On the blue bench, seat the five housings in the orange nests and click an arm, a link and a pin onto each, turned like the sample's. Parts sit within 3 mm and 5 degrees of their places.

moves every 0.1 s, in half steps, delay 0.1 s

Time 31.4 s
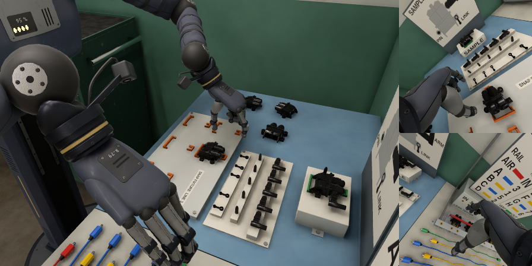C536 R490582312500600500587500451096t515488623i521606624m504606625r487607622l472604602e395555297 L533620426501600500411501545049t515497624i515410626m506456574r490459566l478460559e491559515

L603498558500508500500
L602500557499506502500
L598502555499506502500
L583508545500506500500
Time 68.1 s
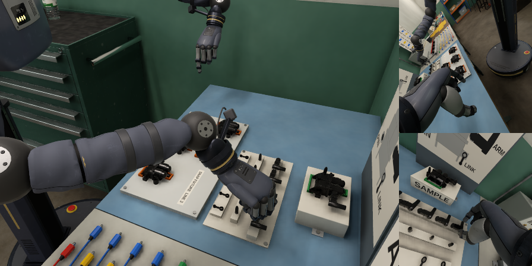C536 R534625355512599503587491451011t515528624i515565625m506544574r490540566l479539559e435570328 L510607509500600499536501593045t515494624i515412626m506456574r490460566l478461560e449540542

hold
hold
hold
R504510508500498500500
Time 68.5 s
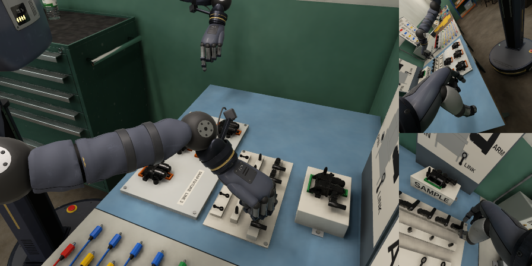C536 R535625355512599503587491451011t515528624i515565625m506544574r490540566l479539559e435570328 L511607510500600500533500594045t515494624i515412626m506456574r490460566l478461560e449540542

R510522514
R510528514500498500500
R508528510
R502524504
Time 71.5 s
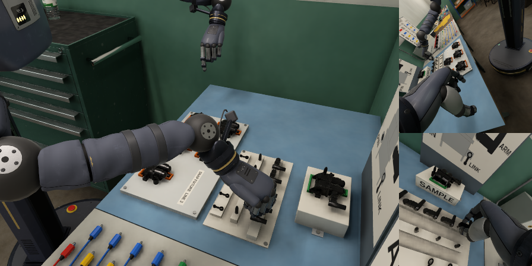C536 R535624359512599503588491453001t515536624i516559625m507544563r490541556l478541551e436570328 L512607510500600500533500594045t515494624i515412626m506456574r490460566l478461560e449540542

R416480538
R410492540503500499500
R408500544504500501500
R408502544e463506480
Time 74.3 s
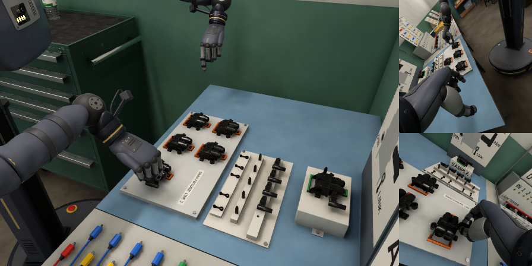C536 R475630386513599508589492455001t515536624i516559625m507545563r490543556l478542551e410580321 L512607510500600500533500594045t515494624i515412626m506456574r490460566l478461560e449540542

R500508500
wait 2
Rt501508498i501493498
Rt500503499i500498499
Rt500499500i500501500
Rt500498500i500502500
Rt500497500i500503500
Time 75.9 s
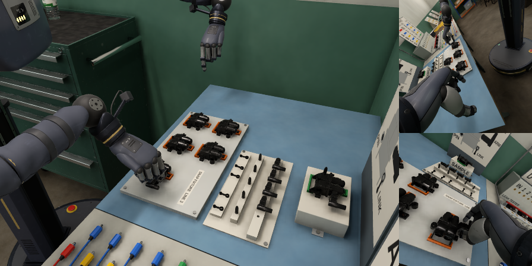C536 R474629386513599508589492455010t515529624i515565625m507542571r490541564l478540557e410580321 L512607510500600500533500594045t515494624i515412626m506456574r490460566l478461560e449540542

R484488516r500500502
R480494518m500501502
R485500514l501500501
R494500505
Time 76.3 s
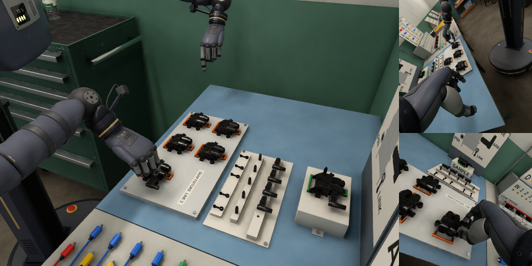C536 R471627389513599508589492455010t515529624i515565625m506542573r490541566l478540558e410581322 L512607510500600500533500594045t515494624i515412626m506456574r490460566l478461560e449540542

Rm500501501
Rl500499501
R501502498
R502508497
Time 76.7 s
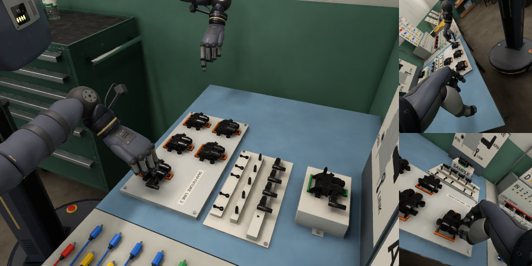C536 R471627389513599508589492455011t515529624i515565625m506543574r490541566l478539560e410581322 L512607510500600500533500594045t515494624i515412626m506456574r490460566l478461560e449540542

R502516497
R502518497e501498498
R500522500e501498498
R500526500i500502501
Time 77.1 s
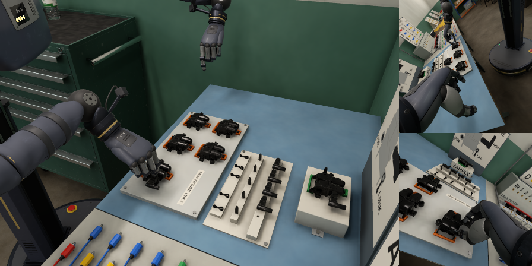C536 R472628389515599508588490454010t515529624i515563624m506543574r490541566l478539560e410581322 L511607510501600500533500594045t515494624i515412626m506456574r490460566l478461560e449540542

R497530501
R497530501i499504502
Ri499505502
Ri499506502
Ri499507502
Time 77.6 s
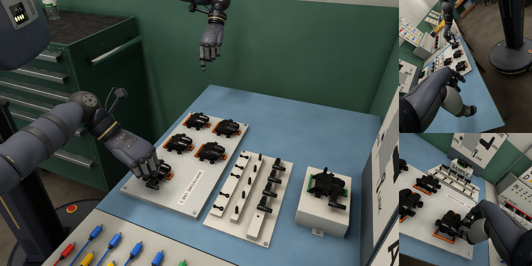C536 R472629389516598508588489454009t515529624i516562624m506544574r490541566l478539560e410581322 L511607510501600500534500594045t515494624i515412626m506456574r490460566l478461560e449540542

R499524502i499508503
R508494498i499509503
R524464492
R573460477501502503500i499504501
R611478464499502502500i500497499e550478500
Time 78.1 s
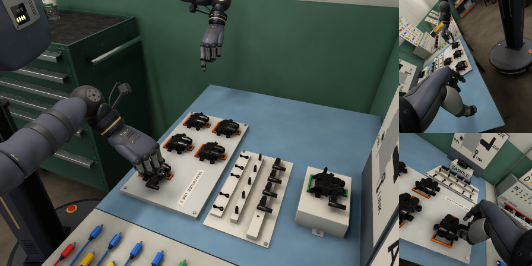C536 R482623386513599508588492454013t515529624i514570627m506544574r490541566l478539560e413579322 L512607510500600500533500594045t515494624i515412626m506456574r490460566l478461560e449540542

R629492457497502501500i500496498e556478507
R632496455497502501500e556482514
R633498457e556486521
R633500457498502499500e557486529
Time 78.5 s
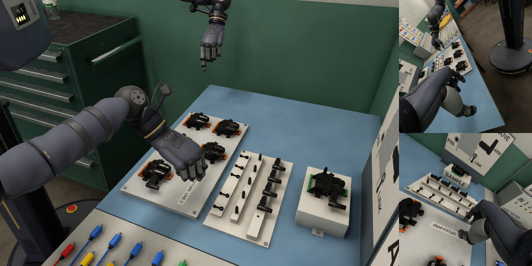C536 R510623376512599506588492453011t515528624i515566625m506544574r490541566l478539560e426576325 L512607510500600500533500594045t515494624i515412626m506456574r490460566l478461560e449540542

R631498456498504499500e560486536
R627500458e563486543
R610506463496502499500e556488543
R584510472e545490538
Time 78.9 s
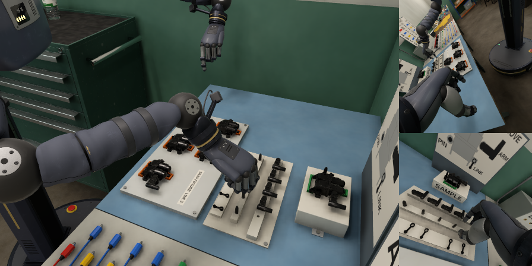C536 R535624368511599504587492451011t515528624i515566625m506544574r490541566l478539560e438572333 L512607510500600500533500594045t515494624i515412626m506456574r490460566l478461560e449540542

R546508485
R513504495
hold
hold
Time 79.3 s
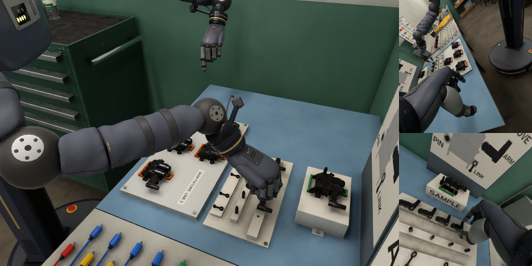C536 R539624367512599503587491451011t515528624i515566625m506544574r490541566l478539560e442572336 L511607510500600500533500594045t515494624i515412626m506456574r490460566l478461560e449540542

R505512506
R514524512500498500500
R513530513
R507528507
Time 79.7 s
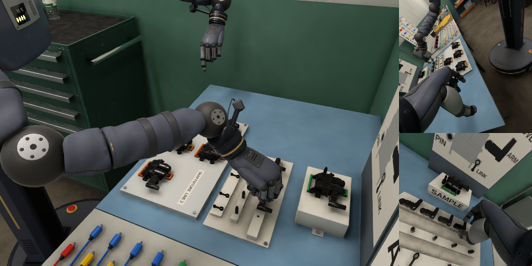C536 R541629369512599504587492452011t515528624i515566625m506544574r490541566l478539560e443573339 L512607510500600500533500594045t515494624i515412626m506456574r490460566l478461560e449540542

R502524504
R500516500
R500510500
hold
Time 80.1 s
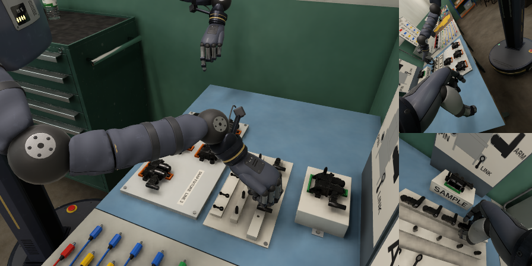C536 R541632369512599503587491452011t515528624i515566625m506544574r490541566l478539560e443574341 L512607510500600500533500594045t515494624i515412626m506456574r490460566l478461560e449540542

hold
Rt500503500i500497500
Rt500504500i500496500
Rt500504500
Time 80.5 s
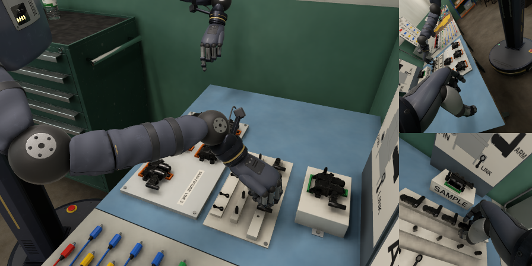C536 R541632369512599503587491452007t515531624i515563625m506544574r490541566l478539560e443574341 L512607510500600500533500594045t515494624i515412626m506456574r490460566l478461560e449540542

Rt500504500i500496500
Rt500504500i500496500
Rt500504500i500496500
Rt500501500i500499500
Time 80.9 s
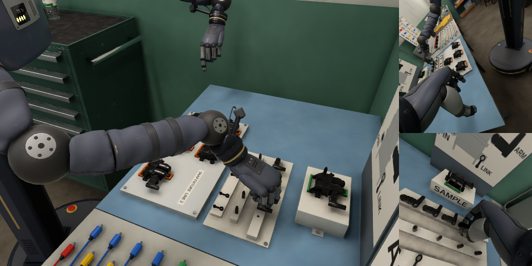C536 R541632369512599503587491452003t515534625i515560626m506544574r490541566l478539560e443574341 L511607510500600500533500594045t515494624i515412626m506456574r490460566l478461560e449540542

Rt501504499i501496499l501500499
Rt501508497i502492497m500500497r500500497l501500498
Rt501511496i502489496l501500497
Rm500500497r500500497
Rt501511497i501490497m500500497r500500497l501500497
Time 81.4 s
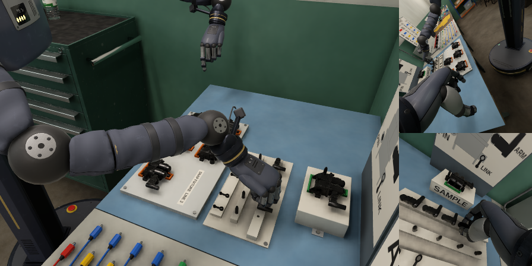C536 R541632369512599503587491452001t515535624i516559625m506544571r490540563l479539557e443574341 L512607510500600500533500594045t515494624i515412626m506456574r490460566l478461560e449540542

Rm500500497r500500497
Rm500500497r500500497l500500498
Rm500500497r500500497l500500498
hold
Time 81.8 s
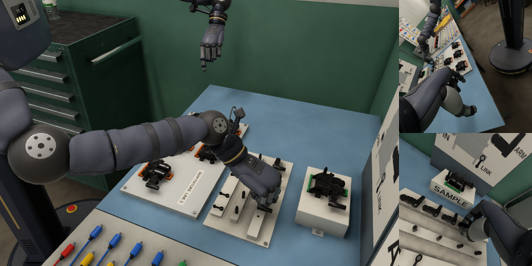C536 R541632369512599503587491452001t515536624i516559625m506544567r490540559l479539554e443574341 L512607510500600500533500594045t515494624i515412626m506456574r490460566l478461560e449540542

R500492500m500500497r500501497l500501498
R499480502
R494456505m500500497
R483436515m500501498r499501499l500501499
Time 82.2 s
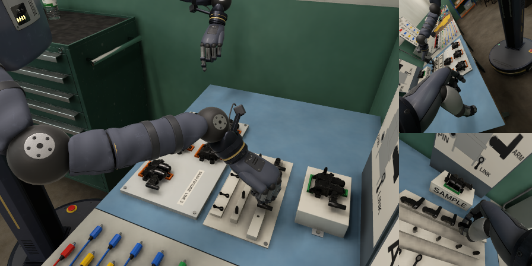C536 R541626370512599503587491452001t515536624i516559625m507544564r490541557l479540552e443573340 L512607510500600500533500594045t515494624i515412626m506456574r490460566l478461560e449540542

R459444535503498499500e490492476
R436468555e482504480
R423488566r500502499l500501499
R420498569502500501500
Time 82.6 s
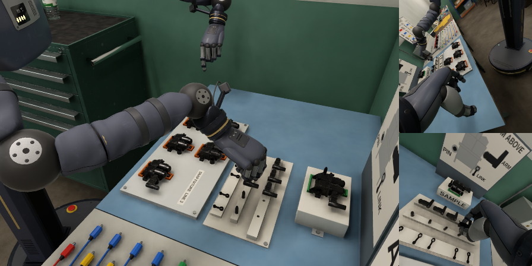C536 R529619380513599505588491453001t515536624i516559625m507545563r490542556l478541551e439574336 L511607510500600500533500594045t515494624i515412626m506456574r490460566l478461560e449540542

R421502570503500502500
R421504570
R421502570502498501500
R420502569503498502500e488522518
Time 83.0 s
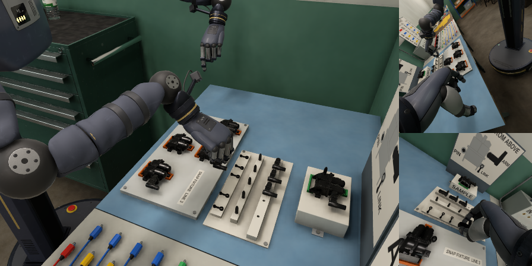C536 R512620394512599506588492453001t515536624i516559625m507545563r490543556l478542550e435580338 L512607510500600500533500594045t515494624i515412626m506456574r490460566l478461560e449540542

R421502570e490522522
R422502568e490526529
R422506568502498501500e486530534
R426514563e484530535
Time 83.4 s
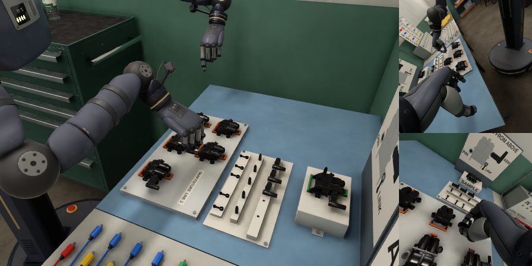C536 R493620411512599508588494454001t515536624i516559625m507545563r490543556l478542550e432585344 L512607510500600500533500594045t515494624i515412626m506456574r490460566l478461560e449540542

R447532546502500501500e484524528
R473544525502500501500
R490532508
R496512502
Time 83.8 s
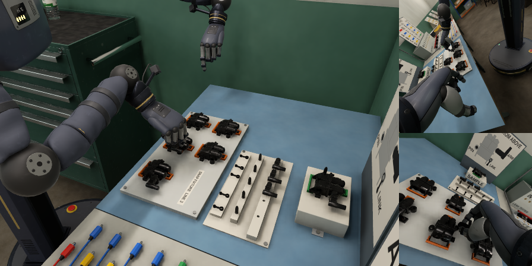C536 R488627416511599509588494453001t515536624i516559625m507545563r490543556l478542550e429589348 L512607510500600500533500594045t515494624i515412626m506456574r490460566l478461560e449540542

hold
R500500500
hold
R501500498499500497500
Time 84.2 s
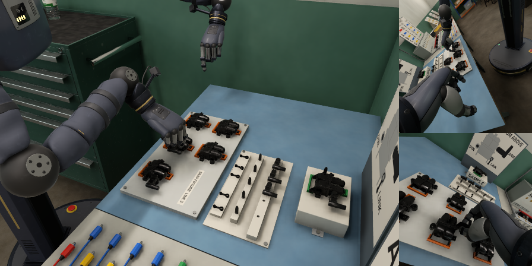C536 R488627416511599509588494453001t515536624i516559625m507545563r490543556l478542550e429589348 L511607510500600500533500594045t515494624i515412626m506456574r490460566l478461560e449540542

R501502498499500494500
R500504500
R500506500
R500506500
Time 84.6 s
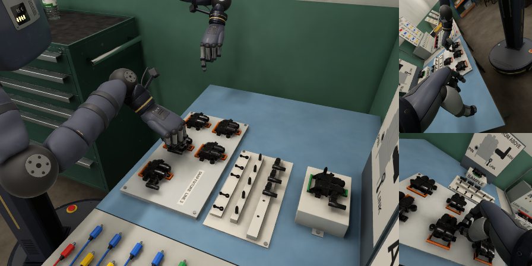C536 R488628415513599509588492453001t515536624i516559625m507545563r490543556l478542550e429590348 L511607510500600500533500594045t515494624i515412626m506456574r490460566l478461560e449540542

R498506499
R498506499
R500508500
R500510500
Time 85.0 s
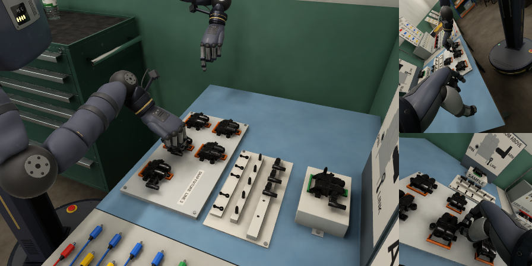C536 R488630415513599509588492454001t515536624i516559625m507545563r490543556l478542550e428590348 L512607510500600500533500594045t515494624i515412626m506456574r490460566l478461560e449540542

R500510500
R500506500
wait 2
Rt501505498i501494498
Rt500499500i500499500
Rt500498500i500502500
Rt500498500i500503500
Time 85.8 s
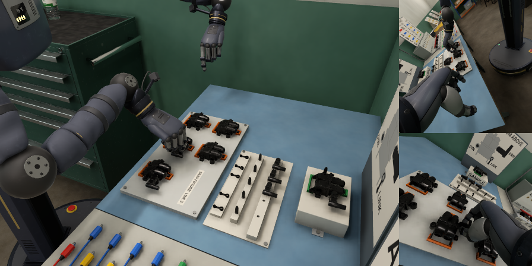C536 R488631415513599509588492453004t515534624i516560626m507545563r490543556l478542550e428590348 L511607510500600500533500594045t515494624i515412626m506456574r490460566l478461560e449540542

Rt500497500i500504500
Rt500495500i499504500m500500502r500499502l500499501
R500500500m500501504r500496504l501498505
Rm500499504r500499505l500499504
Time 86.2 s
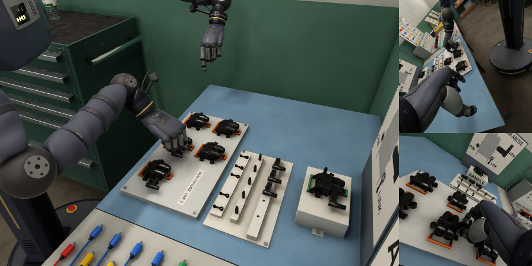C536 R488631415513599509588492454010t515530624i515565625m507545565r490542558l478540552e428590348 L512607510500600500533500594045t515494624i515412626m506456574r490460566l478461560e449540542

Rm500498507r500499503l501498504
Rm500499506r500501504l501499504
R500496500m499501504l501499504
R500490500m499500502r500500503l500501503
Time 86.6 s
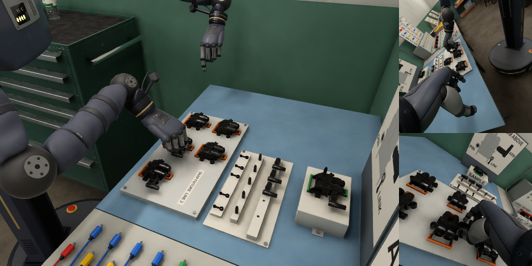C536 R488631415513599509588492453011t515529624i515565625m507544572r490541562l479539557e428590348 L512607510500600500533500594045t515494624i515412626m506456574r490460566l478461560e449540542

R498482503m500500502r500500502l500500501
R493480507l500500501
R487484513r500499501
R482492519m500500501r500499501
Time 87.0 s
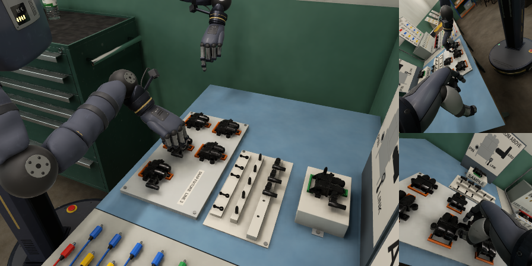C536 R487627417514599509588492453011t515529624i515565625m507544574r490541565l479539560e428590349 L512607510500600500533500594045t515494624i515412626m506456574r490460566l478461560e449540542

R483498518r500499501
R490500510
R498500503
hold
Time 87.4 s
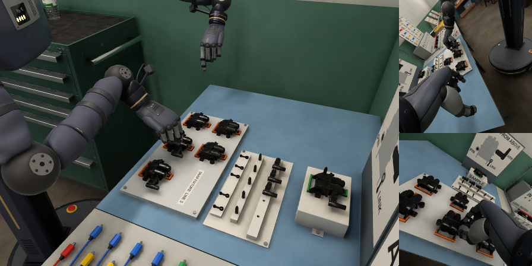C536 R484627420513599509588492454011t515529624i515565625m507544574r490540566l479539560e428591351 L512607510500600500533500594045t515494624i515412626m506456574r490460566l478461560e449540542

hold
R502506497
R503514495
R502518497e502498497
R501520498i500501500
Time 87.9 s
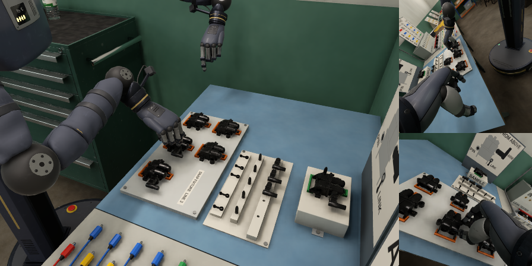C536 R485628419514599509588491453010t515529624i515564625m507544574r490540566l479539560e428591351 L511607510501600500533500594045t515494624i515412626m506456574r490460566l478461560e449540542

R500524500
R497528501i500503501
R497528501
Ri499505502
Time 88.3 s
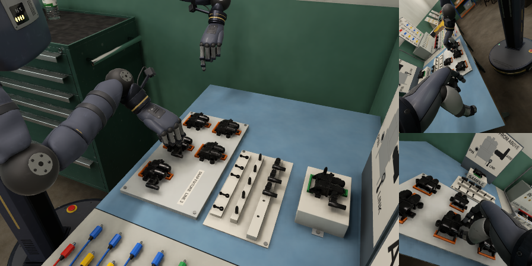C536 R485629419516598508588490453009t515529624i515562624m507544574r490540566l479539560e428591350 L511607510501600500533500594045t515494624i515412626m506456574r490460566l478461560e449540542

hold
Ri499506502
R498520499t500499500
R506492495i499507503
R524462482i499508503
R565460457499500502500i500503501
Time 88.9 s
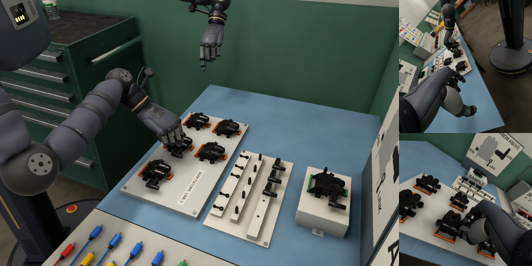C536 R486627418514599508588491454013t515528624i515568627m507544574r490540566l479539560e429590350 L511607510500600500533500594045t515494624i515412626m506456574r490460566l478461560e449540542

R595478434498500503500i500497499e532460466
R612494421i500496498e534456465
R616498419497502501500i500497499e532460471
R616500422
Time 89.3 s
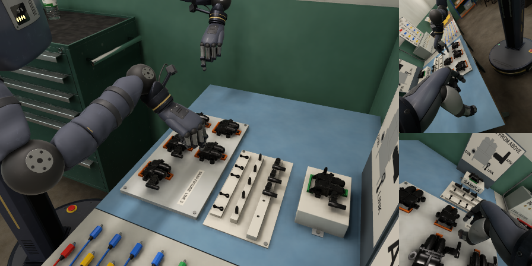C536 R507623404512599507588492453012t515528624i515566625m507544574r490540566l479539560e436582343 L511607510501600500533500594045t515494624i515412626m506456574r490460566l478461560e449540542

R616498422
R613498422498500499500
R610500423497500501500
R595506434e537470513
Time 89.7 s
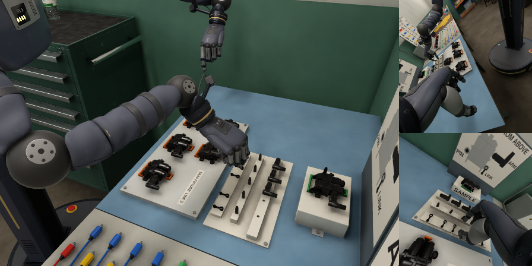C536 R534623385511599505588492453012t515528624i515566626m506544574r490540566l479539560e443575343 L511607510500600500533500594045t515494624i515412626m506456574r490460566l478461560e449540542

R573512450498500499500e530476516
R541510472
hold
hold
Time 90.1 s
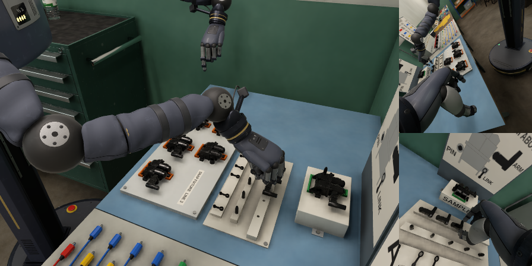C536 R544624378511599504588492453012t515528624i515566626m506544574r490540566l479539560e448572345 L512607510500600500533500594045t515494624i515412626m506456574r490460566l478461560e449540542

hold
hold
hold
hold
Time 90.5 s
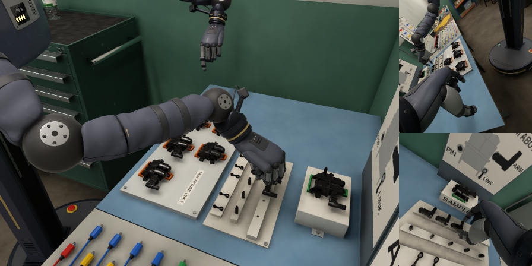C536 R544624378512599504588492453012t515528624i515566626m506544574r490540566l479539560e447572345 L512607510500600500533500594045t515494624i515412626m506456574r490460566l478461560e449540542

R501502503
hold
R500500500
hold
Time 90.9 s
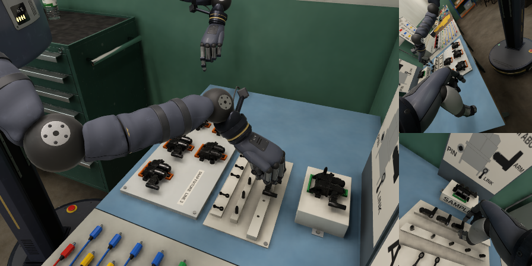C536 R544625378512599504588491453012t515528624i515566626m506544574r490540566l479539560e448572345 L512607510500600500533500594045t515494624i515412626m506456574r490460566l478461560e449540542

hold
R507512504
R512522511
R512528511
R509526508
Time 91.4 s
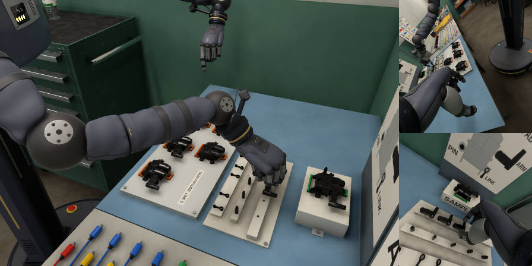C536 R546628380512599504588492453012t515528624i515566626m507544574r490540566l479539560e449573349 L511607510500600500533500594045t515494624i515412626m506456574r490460566l478461560e449540542

R503524502
R500518500
hold
R500504500
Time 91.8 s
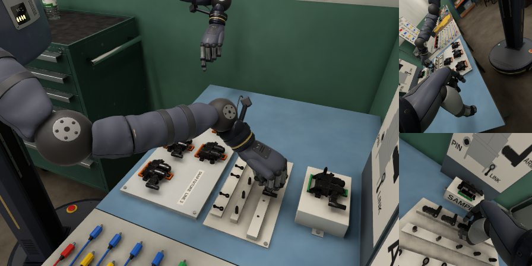C536 R547632380512599504588492453012t515528624i515566626m506544574r490540566l479539560e449574351 L512607510500600500533500594045t515494624i515412626m506456574r490460566l478461560e449540542

hold
Rt500504500i501494500
hold
Rt500504500i501494500
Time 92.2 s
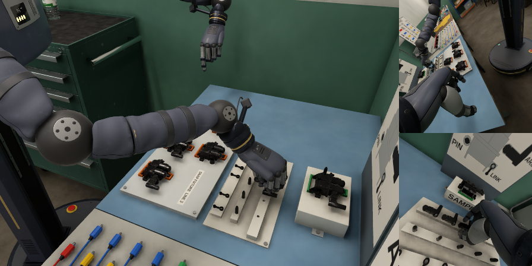C536 R547633380512599504588491453009t515530624i516563626m506544574r490540566l479539560e449574351 L512607510500600500533500594045t515494624i515412626m506456574r490460566l478461560e449540542

Rt500504500i500494500
Ri500494500
Rt500499500i500498499
Rt500504499i501495498m500500499l500500499
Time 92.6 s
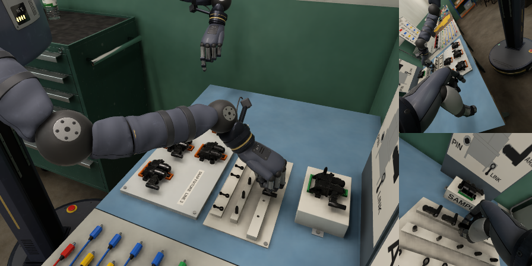C536 R547632380512599504588491453004t515532625i516557626m506544574r490540566l479539560e449574351 L512607510500600500533500594045t515494624i515412626m506456574r490460566l478461560e449540542

Rt501509497i502491496m500500497r500500497l501500498
Rt501512496i502489496l501500497
Rm500500497r500500497
Rt501511497m500500497r500500497l501500497
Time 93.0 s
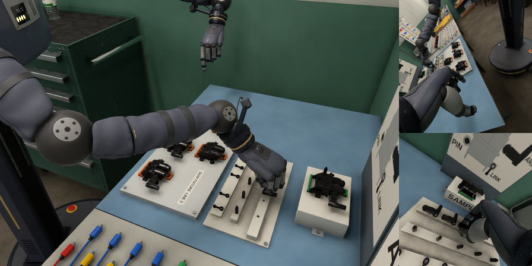C536 R547633380512599504588491453002t515533624i516556625m506544572r490540563l479539557e449574351 L512607510500600500533500594045t515494624i515412626m506456574r490460566l478461560e449540542

Rm500500497r500500497
Rm500500497r500500497l500501498
Rm500500497r500500497l500500498
hold
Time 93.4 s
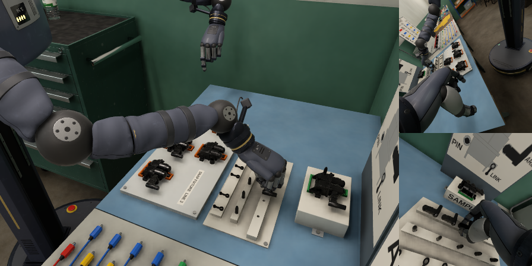C536 R547633380512599504588491453002t515533624i516556625m507544567r490540559l479539554e449574351 L512607510500600500533500594045t515494624i515412626m506456574r490460566l478461560e449540542

Rm500500497r500501498l500501498
hold
R498498499m500500497r499501499
hold
Rm500501498r500501499l500501499
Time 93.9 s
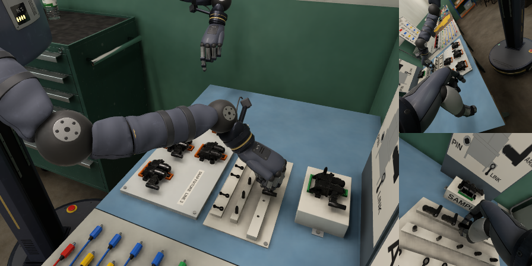C536 R547632380512599504588491453002t515533624i516556625m507544563r490541557l479541552e449574351 L512607510500600500533500594045t515494624i515412626m506456574r490460566l478461560e449540542

hold
hold
R500492500r499501499
R497478501
